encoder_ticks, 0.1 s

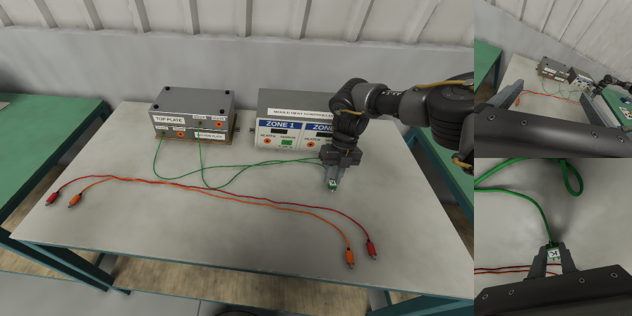R joints 93 19 -126 60 -73 31 128, 570 -290 37, -29 1 -96, 4 -100 -2, 24. L joints 115 132 -68 124 -59 38 -77, 272 554 402, 88 -39 -29, -30 -91 29, 110. Torso joints 775. Base. Head 3 48. Camera 129 4 619, 67 3 -74, 5 -100 0
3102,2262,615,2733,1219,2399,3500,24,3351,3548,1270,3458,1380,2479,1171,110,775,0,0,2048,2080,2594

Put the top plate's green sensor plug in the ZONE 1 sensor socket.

3148,2308,634,2859,1264,2325,3408,0,3351,3548,1270,3458,1379,2479,1171,110,775,0,0,2048,2080,2594
